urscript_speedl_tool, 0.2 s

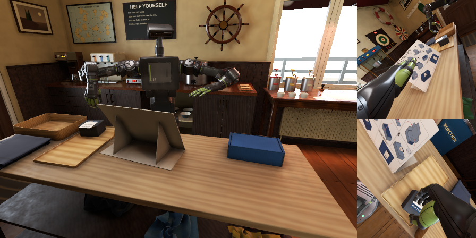R -500 314 1104, -1 88 47, 0 47 -88, 34, tips 15 22 124, 21 72 125, 4 71 125, -13 72 122, -27 74 109. L 145 290 1003, -32 94 -12, 87 34 36, 30, tips 55 -104 74, 27 -144 97, 5 -154 102, -17 -145 97, -40 -123 85. Base. Camera 518, 0 36 93, 100 1 0

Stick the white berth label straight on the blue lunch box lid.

speedl(in_tool([-0.133, 0.162, -0.048, 0.42, 0.06, 0.10]), a=5) # right
rq_move(163) # right
set_thumb([0.000, 0.000, 0.000]) # right
set_index([0.000, 0.000, 0.000]) # right
set_middle([0.000, 0.000, 0.000]) # right
set_ring([0.000, 0.000, 0.000]) # right
set_little([0.000, 0.000, 0.000]) # right
speedl(in_tool([0.001, 0.000, 0.000, 0.00, 0.00, 0.00]), a=5) # left
rq_move(175) # left
set_thumb([0.000, 0.000, 0.000]) # left
set_index([0.000, 0.000, 0.000]) # left
set_middle([0.000, 0.000, 0.000]) # left
set_ring([0.000, 0.000, 0.000]) # left
set_little([0.000, 0.000, 0.000]) # left
set_base([0.000, 0.000, 0.00])
